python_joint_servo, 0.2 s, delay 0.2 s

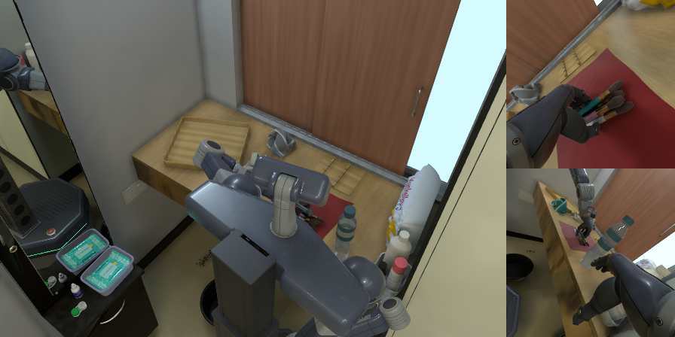R joints 25 -24 18 141 67 -108 -68, 248 -151 902, 18 25 -95, 54 78 31, 96, tips 15 -12 123, 21 106 124, 4 106 125, -13 107 122, -28 104 102. L joints 64 79 -124 120 21 -61 89, 415 218 816, 0 0 -100, -100 -10 0, 35, tips 15 -27 123, 21 -76 125, 4 -78 125, -12 -79 122, -28 -76 109. Torso joints 553. Base. Camera -515 -427 2235, 50 49 -72, 69 -73 -1
right.servo_j([0.433, -0.417, 0.321, 2.457, 1.178, -1.879, -1.188])
right.gripper.move(0.096)
right.move_thumb(0.015, -0.012, 0.123)
right.move_index(0.021, 0.106, 0.124)
right.move_middle(0.004, 0.106, 0.125)
right.move_ring(-0.013, 0.107, 0.122)
right.move_little(-0.028, 0.104, 0.102)
left.servo_j([1.112, 1.387, -2.160, 2.093, 0.375, -1.059, 1.551])
left.gripper.move(0.035)
left.move_thumb(0.015, -0.027, 0.123)
left.move_index(0.021, -0.076, 0.125)
left.move_middle(0.004, -0.078, 0.125)
left.move_ring(-0.012, -0.079, 0.122)
left.move_little(-0.028, -0.076, 0.109)
torso.move(0.553)
base.move(0.000, 0.000, 0.000)

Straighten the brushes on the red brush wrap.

right.servo_j([0.434, -0.417, 0.322, 2.458, 1.179, -1.880, -1.189])
left.servo_j([1.113, 1.384, -2.162, 2.092, 0.372, -1.059, 1.552])
left.gripper.move(0.043)
left.move_thumb(0.015, -0.015, 0.125)
left.move_index(0.021, -0.074, 0.125)
left.move_middle(0.004, -0.073, 0.125)
left.move_ring(-0.012, -0.075, 0.122)
left.move_little(-0.028, -0.077, 0.109)
